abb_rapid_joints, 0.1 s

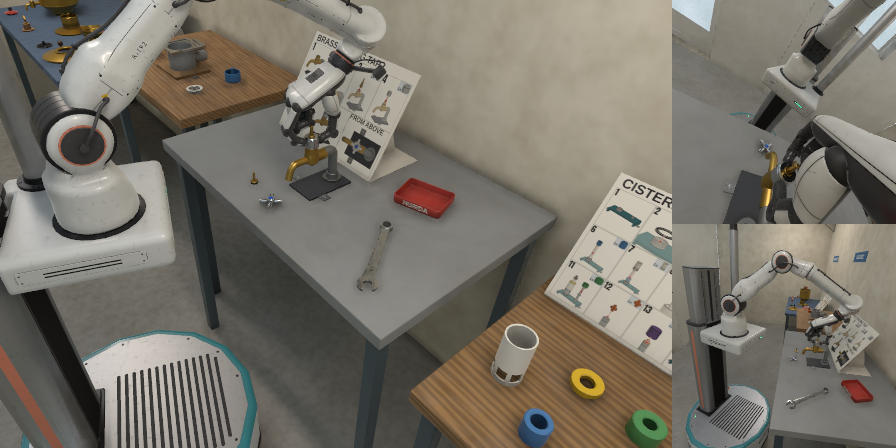R joints -16 41 78 -36 123 146, 537 147 971, -3 0 -100, -99 -10 3, 16, tips 25 37 155, 25 88 157, 9 63 90, -14 59 81, -31 59 73. Torso joints 561. Base. Camera 223 -875 1570, 28 73 -62, 94 -33 4
MoveAbsJ [-16.4,41.0,77.8,-36.1,123.4,146.3], vmax, fine, tool0;
g_MoveTo 16.5;
Set_thumb [25.4,37.5,154.8];
Set_index [24.8,87.9,156.8];
Set_middle [9.1,62.6,90.3];
Set_ring [-14.3,58.7,80.7];
Set_little [-30.9,58.8,72.9];
Set_torso [560.9];
Set_base [0.0,0.0,0.0];

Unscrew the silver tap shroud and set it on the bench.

MoveAbsJ [-21.6,39.6,80.2,-47.3,122.2,131.7], vmax, fine, tool0;
g_MoveTo 1.9;
Set_thumb [24.4,46.5,151.8];
Set_index [25.8,80.1,153.8];
Set_middle [9.1,64.1,89.1];
Set_ring [-14.8,60.0,80.2];
Set_little [-30.3,58.6,72.4];
Set_base [0.1,-0.1,0.0];
